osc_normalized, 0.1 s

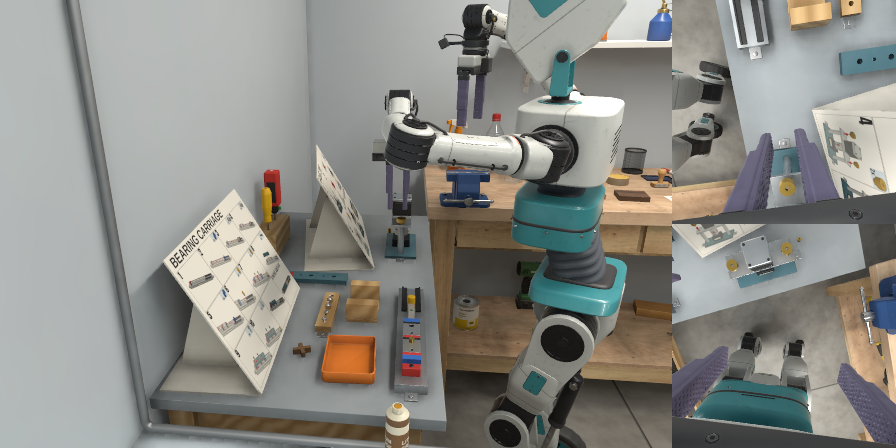R 302 -37 387, 0 0 -100, 0 -100 0, 128. L 398 210 193, -1 1 -100, 91 41 -1, 26. Base. Camera -161 1408 623, 50 -80 -34, -85 -52 -2

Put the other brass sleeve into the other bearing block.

[0.000, 0.000, 0.000, 0.000, 0.000, 0.000, -1.00, 0.073, -0.128, 0.035, 0.000, 0.000, 0.000, 0.59, 0.000, 0.000, 0.000]
